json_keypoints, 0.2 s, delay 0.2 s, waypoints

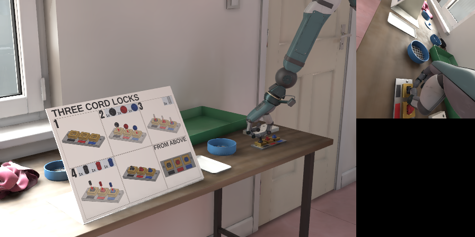R 569 63 30, -11 -12 -99, 96 24 -14, 0, tips 18 34 106, 19 53 108, 6 43 71. Base. Camera 551 1752 563, 18 -95 -27, -98 -18 0
{"arm": {"points": [582.8, 76.4, 148.8, 559.8, 60.2, 31.7, 579.0, 64.9, 29.0], "thumb": [17.9, 34.5, 106.5], "index": [18.9, 53.1, 108.2], "middle": [6.2, 43.4, 70.7]}, "base": [0.0, 0.0, 0.000]}

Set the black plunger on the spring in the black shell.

{"arm": {"points": [583.8, 76.1, 146.5, 560.8, 59.8, 29.4, 580.1, 64.6, 26.7], "thumb": [17.2, 35.9, 105.8], "index": [18.9, 51.2, 107.5], "middle": [6.0, 43.5, 72.0]}, "base": [0.0, 0.0, -0.002]}
